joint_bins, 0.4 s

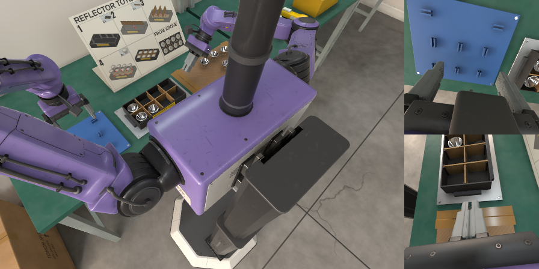R joints 62 68 110 107 -37 -80 133, 457 -181 75, -9 70 -71, 99 14 0, 4. L joints 161 27 7 119 -23 -58 43, 437 280 124, 0 0 -100, 5 -100 0, 94. Torso joints 737. Base. Camera -120 245 726, 38 -35 -86, -64 -76 3

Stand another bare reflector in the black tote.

136 135 123 77 163 84 99 19 128 128 128 128 128 128 128 255 128 128 128 128
